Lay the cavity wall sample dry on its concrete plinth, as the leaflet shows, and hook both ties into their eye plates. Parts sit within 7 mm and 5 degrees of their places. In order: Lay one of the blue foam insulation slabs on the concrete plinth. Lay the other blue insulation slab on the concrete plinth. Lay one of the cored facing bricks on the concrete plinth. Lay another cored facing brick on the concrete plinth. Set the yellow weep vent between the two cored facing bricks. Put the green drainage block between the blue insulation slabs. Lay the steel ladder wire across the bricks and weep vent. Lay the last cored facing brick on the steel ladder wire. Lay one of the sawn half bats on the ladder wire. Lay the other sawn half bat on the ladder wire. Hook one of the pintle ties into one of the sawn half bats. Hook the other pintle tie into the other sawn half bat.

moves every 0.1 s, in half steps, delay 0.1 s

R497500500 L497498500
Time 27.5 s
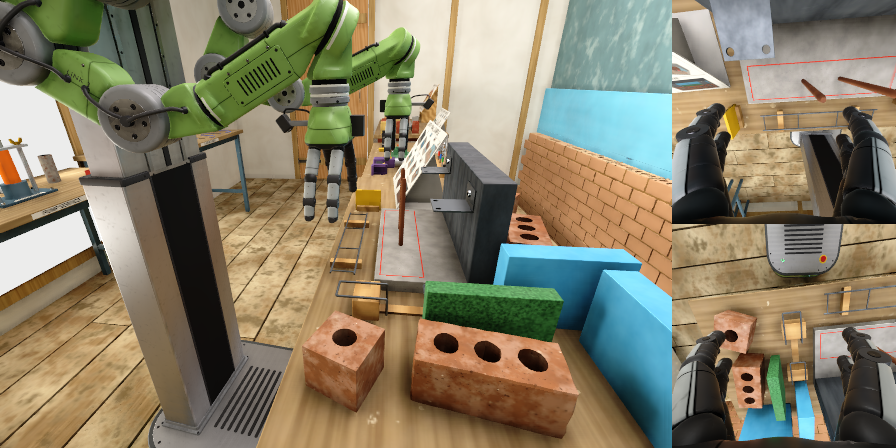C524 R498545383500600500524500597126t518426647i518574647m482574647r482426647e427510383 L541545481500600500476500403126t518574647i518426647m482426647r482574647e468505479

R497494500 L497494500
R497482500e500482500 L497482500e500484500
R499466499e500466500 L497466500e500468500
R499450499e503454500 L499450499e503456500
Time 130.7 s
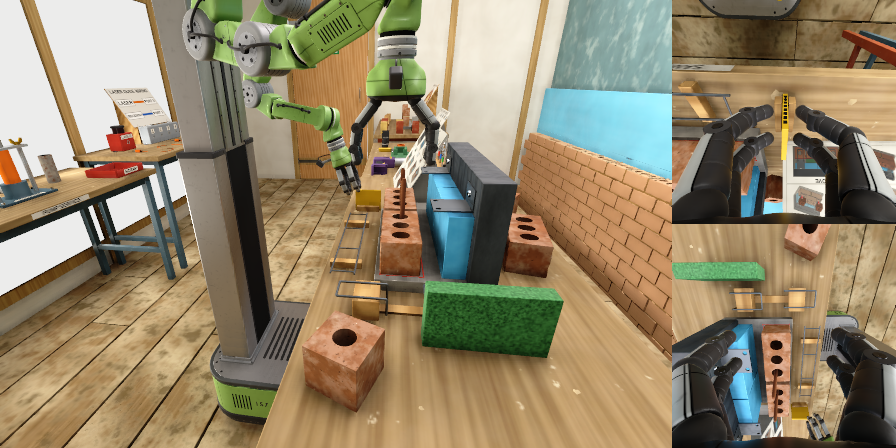C524 R525530392500600500401500514106t518439646i518561647m482561647r482439647e465484438 L512588528534594495516500599024t518520647i518480646m482480646r482519646e427507569

L499520501
hold
L500502500
hold
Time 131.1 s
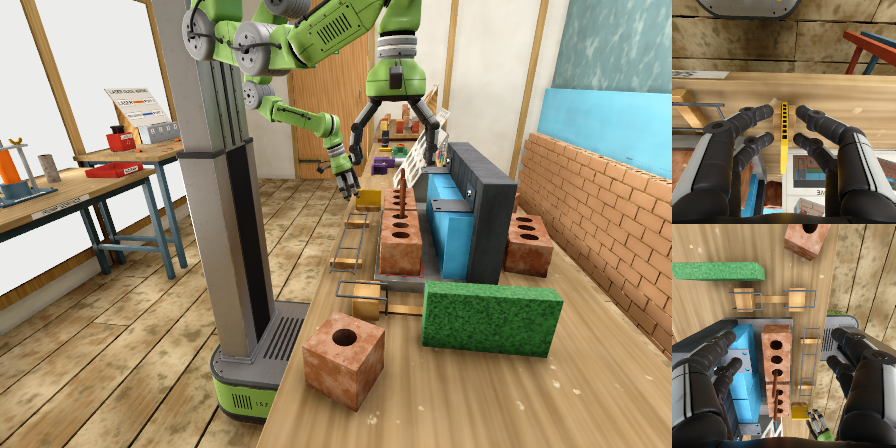C524 R525530392500600500401500514106t518439646i518561647m482561647r482439647e465484438 L512592529534594495516500599024t518520647i518480646m482480646r482519646e428508568

L500500500
hold
hold
hold
L500500500
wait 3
Lt500495500i500505500m500505500r500496500
hold
Lt500495500m500505500r500495500
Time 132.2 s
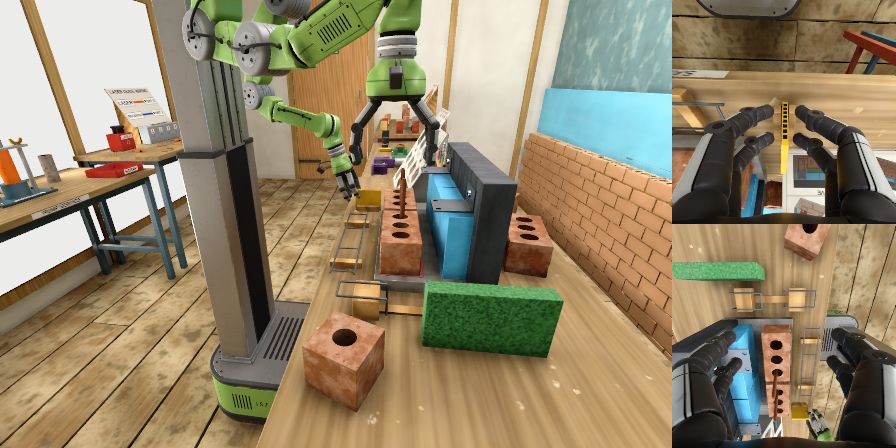C524 R525530392500600500401500514106t518439646i518561647m482561647r482439647e465484438 L513592528534594495516500599020t518518647i518482647m482482647r482518646e428508568

Lt500495500i500505500m500505500r500495500
Lt500495500i500505500m500505500r500495500
Lt500495500i500505500m500505500r500495500
Lt500495500i500505500m500505500r500495500
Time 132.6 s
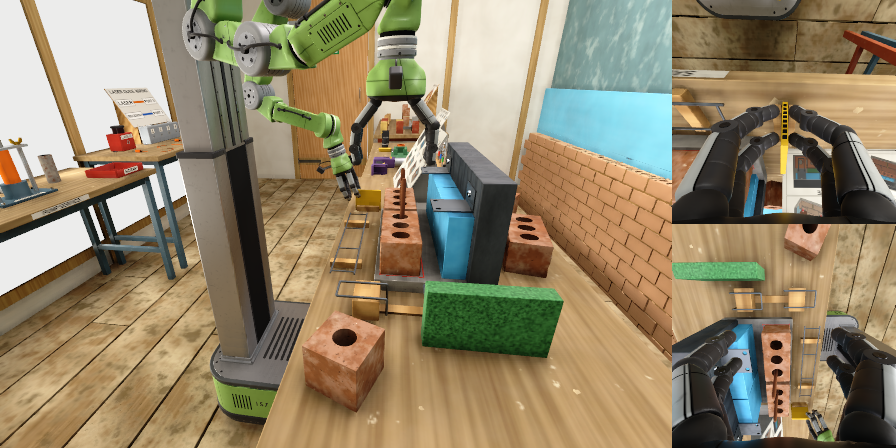C524 R525530392500600500401500514106t518439646i518561647m482561647r482439647e465484438 L513592528534594495516500599008t518511647i518488647m482488647r482512646e428508568

Lt500495500i500505500m500505500r500495500
Lt500495500i500505500m500500499r500500499
Lt500499500i500501500m500503499r500498499
Lt500494497i500509496m500511495r500489495
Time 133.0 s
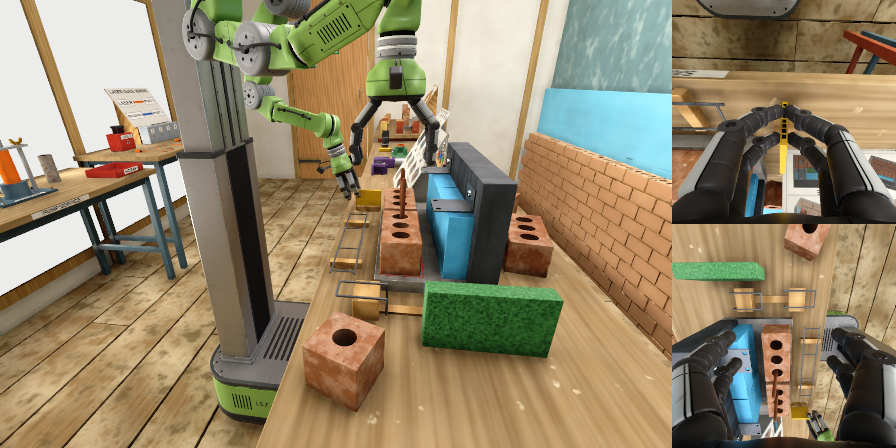C524 R525530392500600500401500514106t518439646i518561647m482561647r482439647e465484438 L512592528534594495516500599000t518506647i518492647m482489647r482512647e428508568

Lt500487492i500520489m500523489r500478489
Lt500479487i500529481m500532481r500468481
Lt500485492i500522487m500525487r500475487
L499492501t500494496i500511494m500515493r500485493
L499480501t500501499i500501499m500505498r500495498
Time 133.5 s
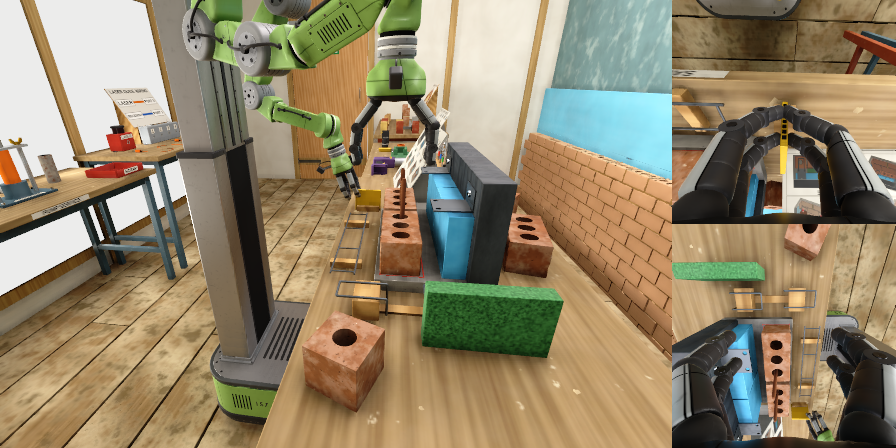C524 R525530392500600500401500514106t518439646i518561647m482561647r482439647e465484438 L513592528534594495516500599000t518504645i518494645m482491646r482510646e428508568

L500468500t500501499i500500499
L500462500r500494498
L497456497500502500500
L492454490499502501500t500499500
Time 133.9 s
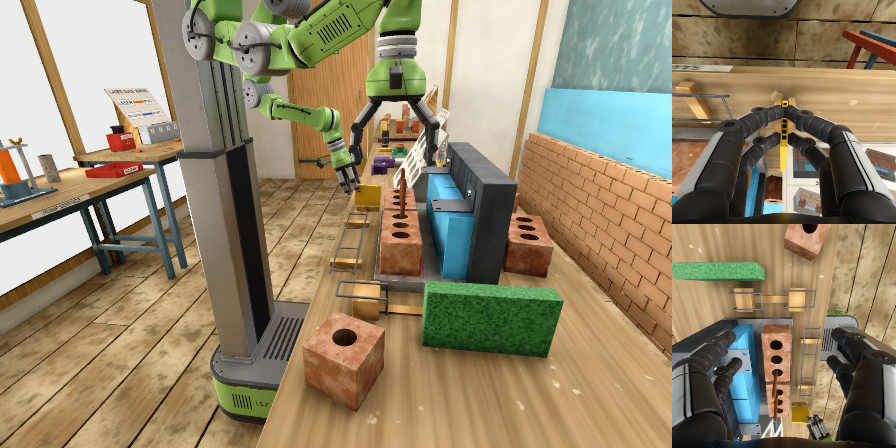C524 R525530392500600500401500514106t518439646i518561647m482561647r482439647e465484438 L513585528534594495516500599000t518507645i518493645m482490647r482511646e427506569

L485452481497504506500t500491496i500513494m500517492r500482492
L477448466495508509500t500483491i500524486m500529484r500471484
L471444449495510512500t500483490i500525485m500530482r500469483
L464442432492512515500t500490495i500515492m500521490r500479490
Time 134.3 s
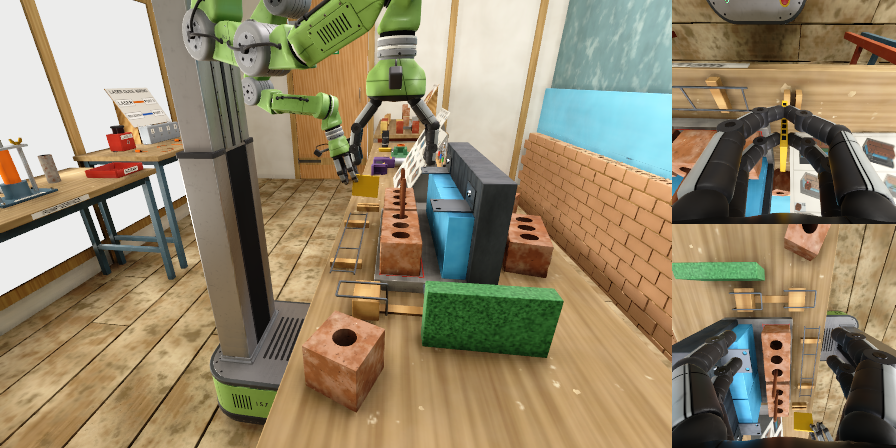C524 R525530392500600500401500514106t518439646i518561647m482561647r482439647e465484438 L510576524531595492519503598000t518505645i518494645m482491646r482510646e428504572

L465444420492512515500t500498498i500505497m500511495r500489495
L469448412491512513500t500502500i500499500m500505498r500495498
L480450406492508512500t500502500i500498500
L490454401496504510500
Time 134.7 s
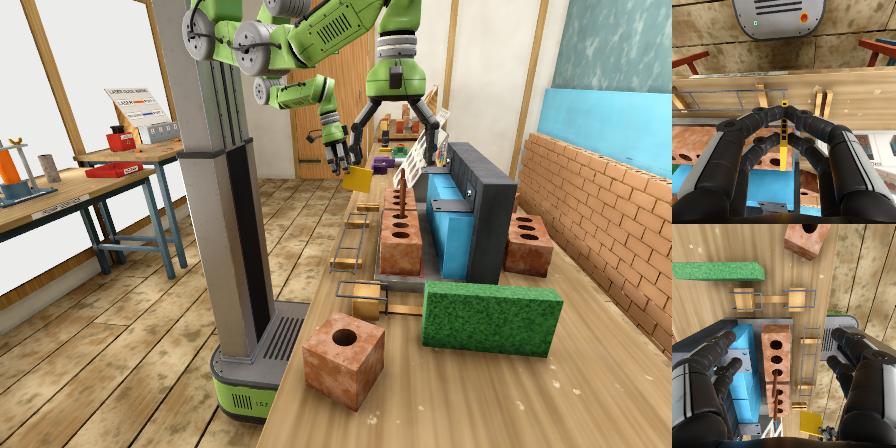C524 R525530392500600500401500514106t518439646i518561647m482561647r482439647e465484438 L503564508521596484526510596000t518507645i518494644m482490647r482510647e440505577

L499458397499502507500t500497498i500505498m500511495r500489495
L508462393499500504500t500487494i500518491m500524488r500477488
L514464396t500480489i500528483m500534479r500466480e562516408
L518468400501500499500t500484491i500523486m500530482r500470483e555512404
